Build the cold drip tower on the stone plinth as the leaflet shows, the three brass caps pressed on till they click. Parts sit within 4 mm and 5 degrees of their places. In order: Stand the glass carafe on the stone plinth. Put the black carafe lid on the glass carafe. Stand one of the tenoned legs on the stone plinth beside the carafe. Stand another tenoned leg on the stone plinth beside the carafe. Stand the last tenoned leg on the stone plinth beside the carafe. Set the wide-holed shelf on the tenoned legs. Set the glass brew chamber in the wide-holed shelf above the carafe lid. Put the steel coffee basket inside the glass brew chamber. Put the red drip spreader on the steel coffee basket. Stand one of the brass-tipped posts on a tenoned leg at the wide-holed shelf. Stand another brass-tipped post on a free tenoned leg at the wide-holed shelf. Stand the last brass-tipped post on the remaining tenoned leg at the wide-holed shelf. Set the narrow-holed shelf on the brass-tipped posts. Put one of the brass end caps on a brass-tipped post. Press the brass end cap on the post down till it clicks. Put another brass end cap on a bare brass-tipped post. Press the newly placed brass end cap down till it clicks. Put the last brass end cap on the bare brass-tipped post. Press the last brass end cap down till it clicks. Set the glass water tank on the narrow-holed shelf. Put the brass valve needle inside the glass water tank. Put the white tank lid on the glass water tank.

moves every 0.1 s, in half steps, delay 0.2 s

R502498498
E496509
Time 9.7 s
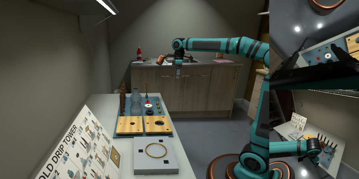C520 R579581549500600500479500402110

E486533
E473567
E459600
E449623
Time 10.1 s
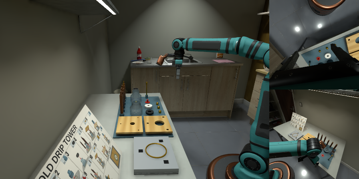C520 R579581549500600500479500402110

E445633
E448627
E456606
E470572
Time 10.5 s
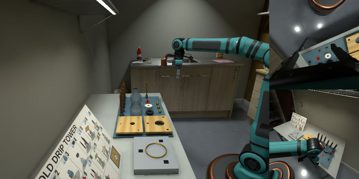C520 R579581549500600500479500402110

hold
hold
hold
hold
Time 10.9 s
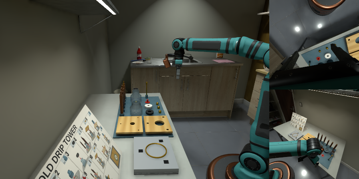C520 R579581549500600500479500402110

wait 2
R499498496
R481502488500494500500
R456508477500486500500
R425514463500474500500
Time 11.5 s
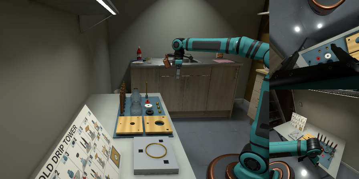C520 R578581549500600500479500402110

R404520453500464500468
R396522448500458500500
R397522449500454502500
R403520450500452502500
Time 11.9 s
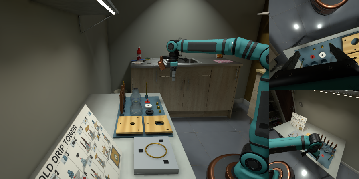C520 R566584544501600500494500400091

R406518454500452502500
R410518456500452502500
R412518457500452502500
R414518457499452502500
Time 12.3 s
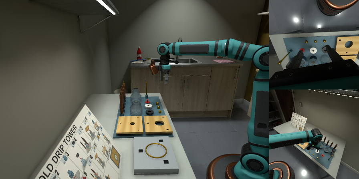C520 R549588536500600500522500402078

R413518458500452500500
R414518457500452500500
R412518456500452500500
R410518456499452502500
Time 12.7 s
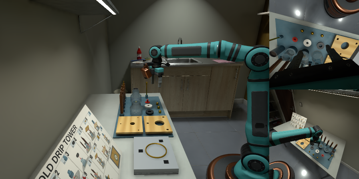C520 R534591529500600500548500412078

R407520455499452502500
R401524451499452502500
R399532450500454500500
R407544453500460500500
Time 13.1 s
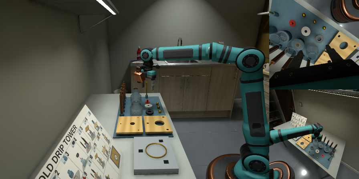C520 R519595522500600500571500429078

R422554461500466500500
R450554475498478501500
R471544485498488501500
R490526495
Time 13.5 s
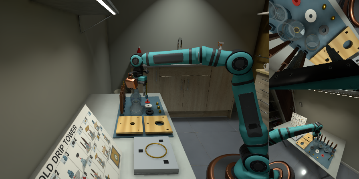C520 R504603515501600500585500447078

R498512497
hold
hold
hold
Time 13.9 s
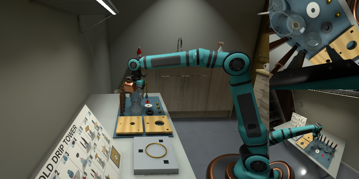C520 R501608514500600500587500450078

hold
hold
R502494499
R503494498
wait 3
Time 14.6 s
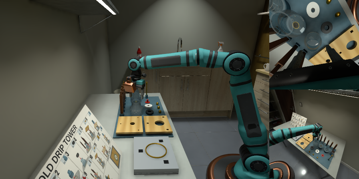C520 R501607513500600500587500450078

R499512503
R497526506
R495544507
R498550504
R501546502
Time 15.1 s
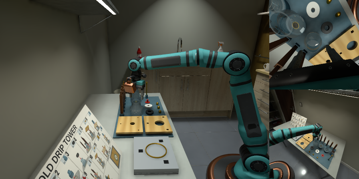C520 R501609514500600500587500450078

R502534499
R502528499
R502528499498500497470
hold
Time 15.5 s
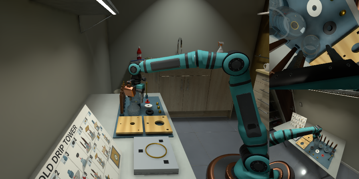C520 R500615514498600500587502450078

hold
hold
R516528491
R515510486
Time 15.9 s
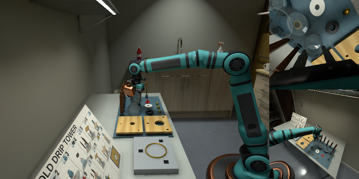C520 R499614516495600502586506450052

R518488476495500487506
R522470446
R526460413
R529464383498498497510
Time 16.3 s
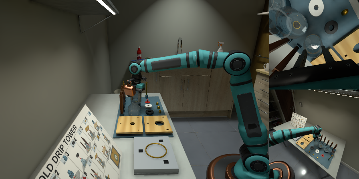C520 R500613514496600502586504450049

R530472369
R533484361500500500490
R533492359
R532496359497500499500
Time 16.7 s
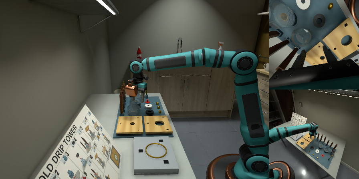C520 R504608498500600501587501451058

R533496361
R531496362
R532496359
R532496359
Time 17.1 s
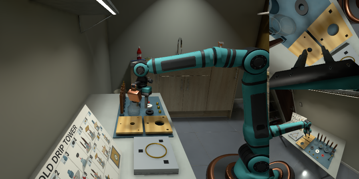C520 R509607475500600500587500450048

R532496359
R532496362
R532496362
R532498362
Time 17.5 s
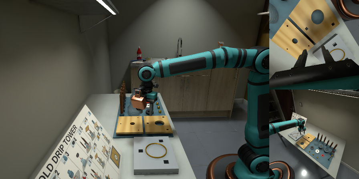C520 R514607451500600500587500450048

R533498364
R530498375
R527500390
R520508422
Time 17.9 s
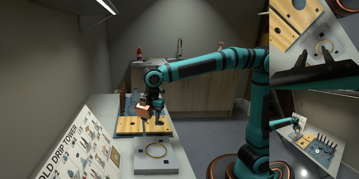C520 R519607428500600500587500450048

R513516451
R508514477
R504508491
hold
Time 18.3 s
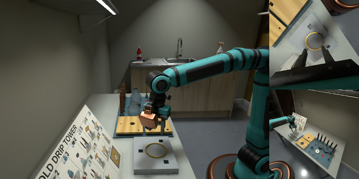C520 R523609413500600500587500450048

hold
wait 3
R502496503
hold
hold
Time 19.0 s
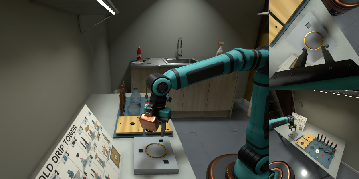C520 R523610412500600500587500450048

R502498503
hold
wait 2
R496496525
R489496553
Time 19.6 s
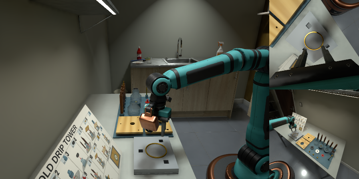C520 R523610412500600500587500450048

R479496593
R472496617500500500530
R469496635
R468496641
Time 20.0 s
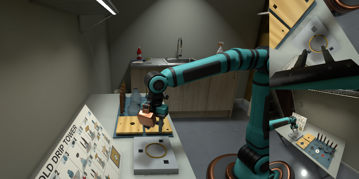C520 R520610422500600499587500450052

R467496643
R465496644
R465496644
R465496644
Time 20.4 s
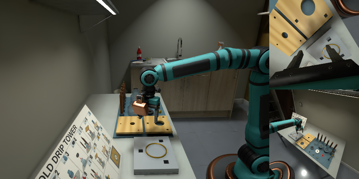C520 R515609445500600499587499450078

R467496643
R467496643
R467496643
R465496644
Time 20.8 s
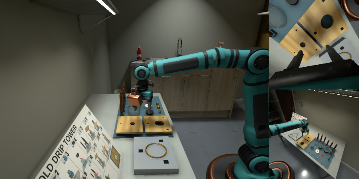C520 R508609468500600499587499450078

R464496643
R465498640
R471496630
R473498614
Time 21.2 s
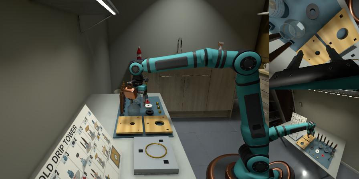C520 R502609492500600499587499451078

R479496588
R486498564
R493496536
hold
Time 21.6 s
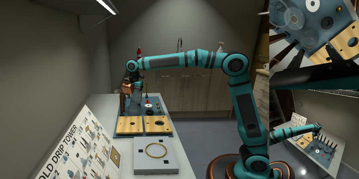C520 R498609511500600499587499450078

hold
hold
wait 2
R501498497
R501498495
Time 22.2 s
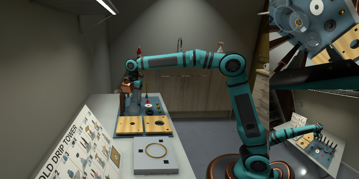C520 R497609514500600499587500450078

hold
hold
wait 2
R499510503
R497524506
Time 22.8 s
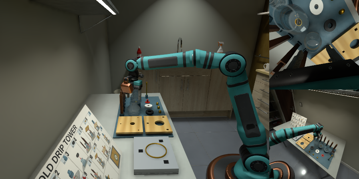C520 R497609514500600499587500450078

R497538506
R499544505
R501540502
R502532499
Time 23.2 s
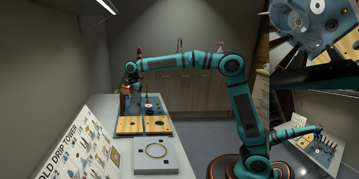C520 R496613515500600499587500450078

hold
R502506499
hold
R502498499500502500470
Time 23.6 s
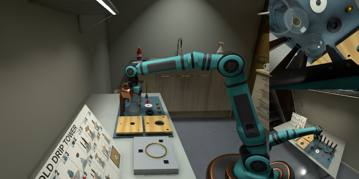C520 R496618515500600499587500450078

hold
hold
hold
hold
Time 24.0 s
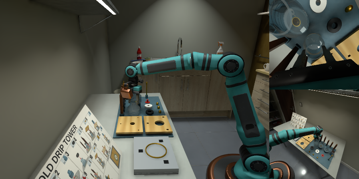C520 R496618515500600499586500450053

R502498499501500502494
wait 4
R503476494
R506454483
R515436450
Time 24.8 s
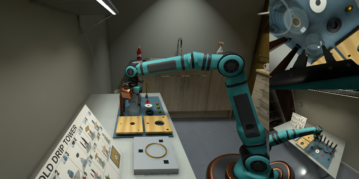C520 R496618515500600500586500450053

R523436417
R529452388
R534470371
R536486363
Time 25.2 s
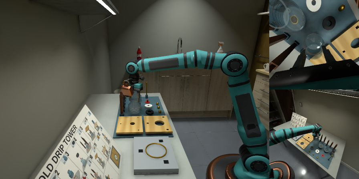C520 R498611509500600500586500450053

R538492359
R538496360
R538496360
R537496361
